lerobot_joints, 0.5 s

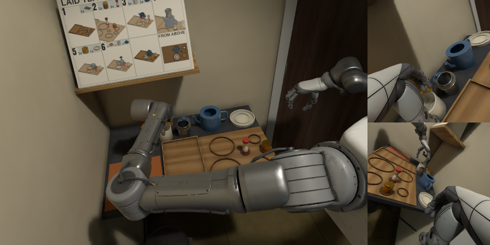R joints 34 56 -42 127 60 -54 7, 565 -142 1007, 9 15 -99, 52 84 17, 40, tips 14 23 134, 25 79 135, 6 79 135, -11 79 131. L joints 33 69 -35 98 75 -48 -1, 680 419 994, 7 -5 -100, -86 50 -9, 61, tips 12 -13 134, 26 -89 135, 7 -89 135, -11 -43 71. Torso joints 814. Base. Camera -147 487 1744, 73 -13 -67, -27 -96 -11
{"right_j1.pos": 33.7, "right_j2.pos": 55.8, "right_j3.pos": -41.6, "right_j4.pos": 126.5, "right_j5.pos": 60.3, "right_j6.pos": -54.2, "right_j7.pos": 7.3, "right_grip.pos": 38, "right_thumb_x.pos": 14.0, "right_thumb_y.pos": 22.9, "right_thumb_z.pos": 134.0, "right_index_x.pos": 24.6, "right_index_y.pos": 78.8, "right_index_z.pos": 135.3, "right_middle_x.pos": 6.4, "right_middle_y.pos": 78.6, "right_middle_z.pos": 135.1, "right_ring_x.pos": -11.2, "right_ring_y.pos": 79.1, "right_ring_z.pos": 131.4, "left_j1.pos": 32.6, "left_j2.pos": 68.6, "left_j3.pos": -34.6, "left_j4.pos": 98.1, "left_j5.pos": 75.5, "left_j6.pos": -47.6, "left_j7.pos": -1.4, "left_grip.pos": 58, "left_thumb_x.pos": 12.3, "left_thumb_y.pos": -12.6, "left_thumb_z.pos": 134.1, "left_index_x.pos": 25.8, "left_index_y.pos": -89.3, "left_index_z.pos": 135.3, "left_middle_x.pos": 7.0, "left_middle_y.pos": -89.4, "left_middle_z.pos": 135.1, "left_ring_x.pos": -11.1, "left_ring_y.pos": -43.0, "left_ring_z.pos": 71.2, "t1.pos": 813.6, "forward.pos": 0.0, "left.pos": 0.0, "turn_left.pos": 0.0}

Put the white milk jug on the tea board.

{"right_j1.pos": 33.7, "right_j2.pos": 55.9, "right_j3.pos": -41.6, "right_j4.pos": 126.6, "right_j5.pos": 60.3, "right_j6.pos": -54.2, "right_j7.pos": 7.3, "right_grip.pos": 39, "right_thumb_x.pos": 14.2, "right_thumb_y.pos": 22.4, "right_thumb_z.pos": 134.0, "right_index_x.pos": 24.5, "right_index_y.pos": 78.9, "right_index_z.pos": 135.4, "right_middle_x.pos": 6.4, "right_middle_y.pos": 78.1, "right_middle_z.pos": 135.0, "right_ring_x.pos": -11.3, "right_ring_y.pos": 79.7, "right_ring_z.pos": 131.4, "left_j1.pos": 35.8, "left_j2.pos": 64.2, "left_j3.pos": -34.1, "left_j4.pos": 81.1, "left_j5.pos": 65.9, "left_j6.pos": -45.0, "left_j7.pos": 8.2, "left_grip.pos": 59, "left_thumb_x.pos": 12.8, "left_thumb_y.pos": -12.3, "left_thumb_z.pos": 134.1, "left_index_x.pos": 25.8, "left_index_y.pos": -89.5, "left_index_z.pos": 135.3, "left_middle_x.pos": 7.0, "left_middle_y.pos": -89.5, "left_middle_z.pos": 135.2, "left_ring_x.pos": -11.1, "left_ring_y.pos": -43.0, "left_ring_z.pos": 71.3, "t1.pos": 813.7, "forward.pos": 0.0, "left.pos": 0.1, "turn_left.pos": 0.0}
